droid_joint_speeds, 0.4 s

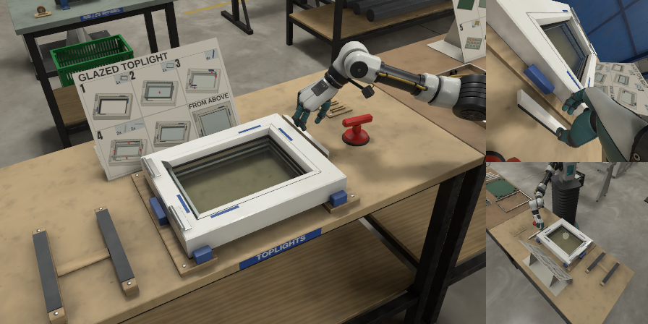R joints 35 45 72 47 -71 -40, 552 -576 950, 9 -28 -95, 94 34 -1, 35, tips 15 22 125, 23 71 126, 6 71 125, -10 40 66, -22 39 59. Torso joints 361. Base. Camera 834 528 1697, -6 -79 -61, -99 12 -6

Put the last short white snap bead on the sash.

[0.12, -0.06, -0.20, -0.07, 0.01, -0.12, 0.64, 0.000, 0.000, 0.000, 0.000, 0.000, 0.000, 0.000, 0.000, 0.000, 0.000, 0.000, 0.000, 0.000, 0.000, 0.000, 0.000, 0.000, 0.000, 0.000]
